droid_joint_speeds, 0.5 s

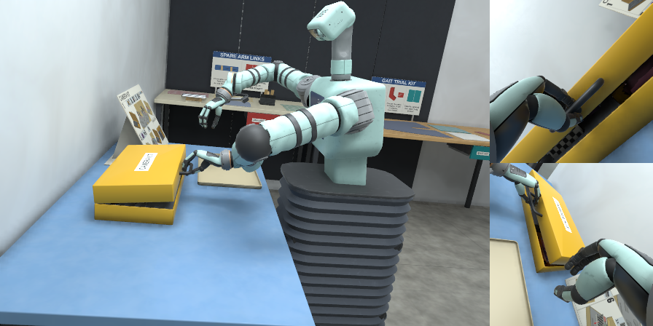R joints 66 94 -60 130 89 -42 31, 455 -224 182, 11 9 -99, 75 65 15, 28, tips 12 19 104, 18 60 105, 4 60 105. L joints 75 42 -96 120 24 -116 150, 511 74 87, 66 -1 -75, -75 1 -66, 0, tips 13 -35 103, 17 -46 105, 3 -43 105. Torso joints 225. Base. Camera 452 1312 488, -9 -96 -28, -99 6 11

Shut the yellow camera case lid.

[0.00, 0.00, 0.00, 0.00, 0.00, 0.00, 0.00, 0.65, 0.000, 0.000, 0.000, 0.000, 0.000, 0.000, 0.000, 0.000, 0.000, -0.05, -0.03, -0.02, -0.05, -0.06, 0.01, 0.01, 1.00, 0.000, 0.000, -0.001, 0.001, 0.000, 0.000, 0.000, -0.002, 0.000, 0.000, 0.000, 0.000, 0.000]
